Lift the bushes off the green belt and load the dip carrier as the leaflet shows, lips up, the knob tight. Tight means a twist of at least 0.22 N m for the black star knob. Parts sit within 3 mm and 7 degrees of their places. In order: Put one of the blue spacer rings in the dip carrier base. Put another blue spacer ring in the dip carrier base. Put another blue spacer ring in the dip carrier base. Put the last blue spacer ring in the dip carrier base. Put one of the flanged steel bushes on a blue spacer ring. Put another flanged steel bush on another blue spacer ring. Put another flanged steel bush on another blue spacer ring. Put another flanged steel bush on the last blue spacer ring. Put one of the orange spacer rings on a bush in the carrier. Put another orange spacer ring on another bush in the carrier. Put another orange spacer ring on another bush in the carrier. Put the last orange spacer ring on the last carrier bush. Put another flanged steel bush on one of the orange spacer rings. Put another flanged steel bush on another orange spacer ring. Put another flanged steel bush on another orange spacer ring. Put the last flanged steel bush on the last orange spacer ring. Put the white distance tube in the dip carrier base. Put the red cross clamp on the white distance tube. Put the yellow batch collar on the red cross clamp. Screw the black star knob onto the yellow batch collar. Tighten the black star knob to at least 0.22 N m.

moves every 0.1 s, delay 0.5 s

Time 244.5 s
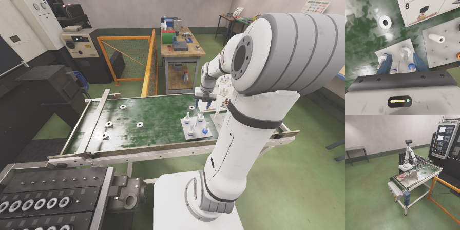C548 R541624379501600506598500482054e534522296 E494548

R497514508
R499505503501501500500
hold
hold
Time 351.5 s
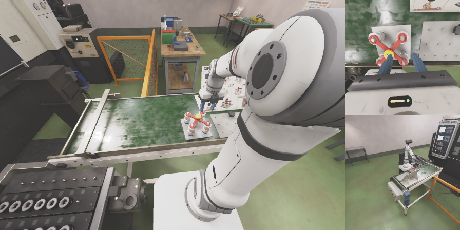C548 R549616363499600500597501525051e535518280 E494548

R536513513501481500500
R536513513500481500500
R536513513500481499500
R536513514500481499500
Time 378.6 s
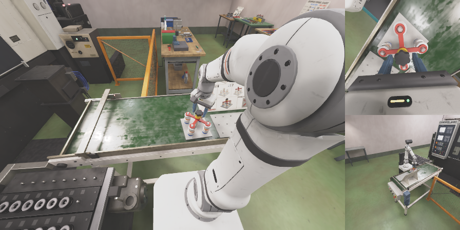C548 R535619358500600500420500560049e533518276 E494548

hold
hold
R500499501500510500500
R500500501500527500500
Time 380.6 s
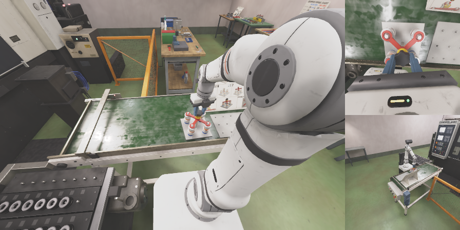C548 R535620358499600500600501506035e533518276 E494548

R500500501500561499500
R500500501499562499500
R500500501499562499500
R500500501500561499500
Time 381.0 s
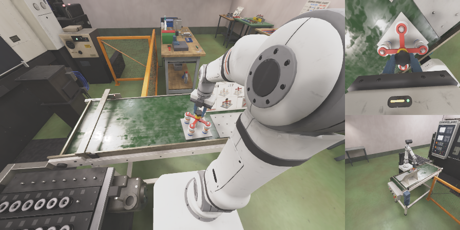C548 R535620358499600500570501428035e533518276 E494548

R500500501500561500500
R500500501500561500500
R500500501500555500500
R500500501500544500500
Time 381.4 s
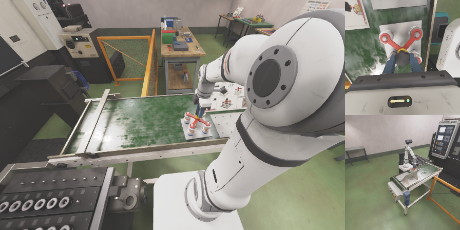C548 R535620358500600500491500400035e533518276 E494548

R500500501500528500514
R500500501500513500500
hold
hold
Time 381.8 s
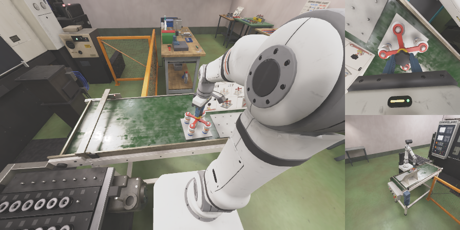C548 R535620358500600500421500439035e533518276 E494548

R500499500500490500500
R500500500500473500500
R500500500500457500500
R500500500500446500500
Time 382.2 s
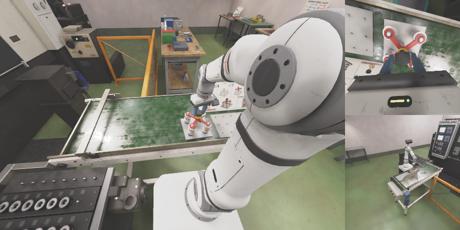C548 R535620358500600500408500461049e533518276 E494548

R500500500500441500500
R500500500500439500500
R500500500500439500500
R500499500500439500500
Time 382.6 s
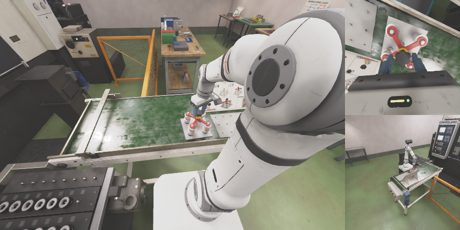C548 R535620358500600500425500433049e533518276 E494548

R500500500500439501500
R500500500499439501500
R500500500499439500500
R500500500500438500500
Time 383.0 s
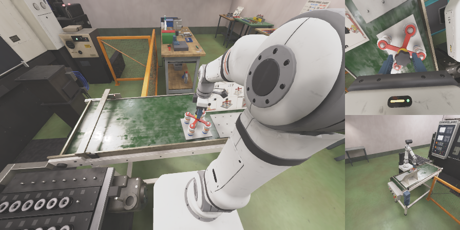C548 R535620358500600500499500400049e533518276 E494548

R500500499500438500500
R500500499500439500500
R500499500500439500500
R500499500500439501500
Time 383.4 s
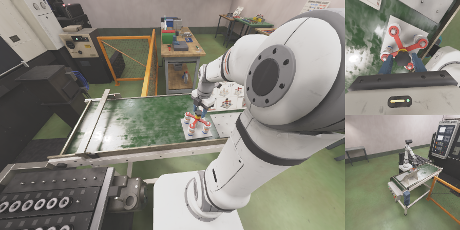C548 R535620358500600500575500434049e533518276 E494548

R500500500500439501500
R500500500500439500500
R500500500500439500500
R500500500500439500500
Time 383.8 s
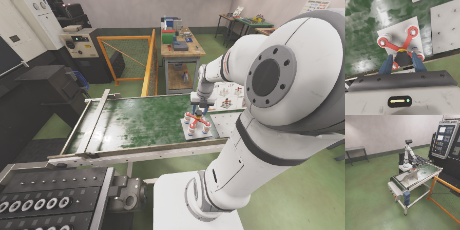C548 R535620358500600500599500513049e533518276 E494548

R500500500500439500500
R500500500500438500500
R500499500500438500500
R500500500500439500500
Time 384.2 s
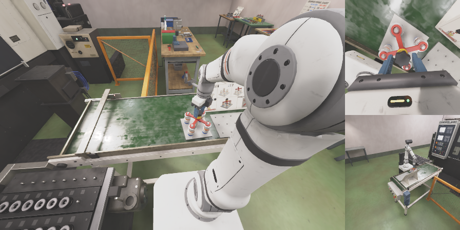C548 R535620358500600500555500584049e533518276 E494548

R500500500500446500500
R500500500500457500500
R500500500500472501500
R500500500500487500500
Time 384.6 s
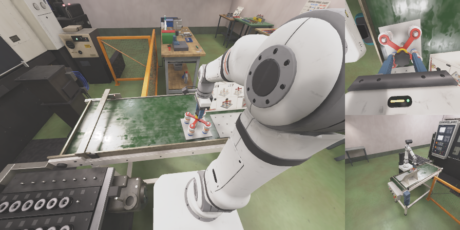C548 R535620358500600500473500596049e533518276 E494548

R500500500500496500500
hold
hold
R501499500500501500460
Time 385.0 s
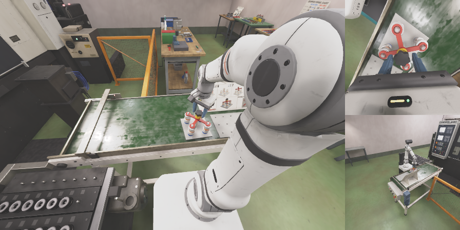C548 R535620358500600500422500562049e533518276 E494548

R500499500500501500460
R500500500500500500460
R500500500500500500462
hold
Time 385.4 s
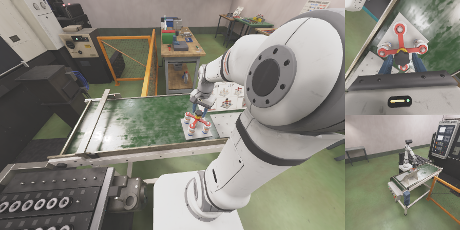C548 R535620358500600500420500559049e533518276 E494548

hold
R500500501500503500500
R500500501500517500500
R500500501500534500500
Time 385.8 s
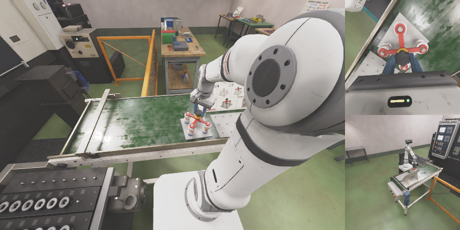C548 R535620358500600500420500560035e533518276 E494548

R500500501500548500500
R500500501500556500500
R499500501500559500500
R499500501500560499500
R499500501500560499500
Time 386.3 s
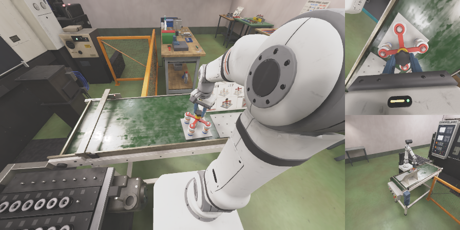C548 R535620358500600500430500571035e533518276 E494548

R499500501500561499500
R499500501500561500500
R499500501500560500500
R500500501500560499500
